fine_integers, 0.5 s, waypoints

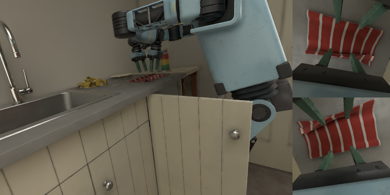R 527 -36 969, -23 2 -97, 8 100 0, 55. L 430 -25 973, 22 -2 -98, -8 -100 0, 55. Base. Camera -75 843 1064, 55 -80 -26, -84 -53 -12
52710,-3626,96933,-1211,-29036,-133,5463,42982,-2462,97287,31128,-1260,3436,5466,0,0,0

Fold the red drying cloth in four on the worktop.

52090,-3694,93155,-938,-29021,-107,5464,43110,-2935,93185,31169,-918,3430,5467,2,0,0
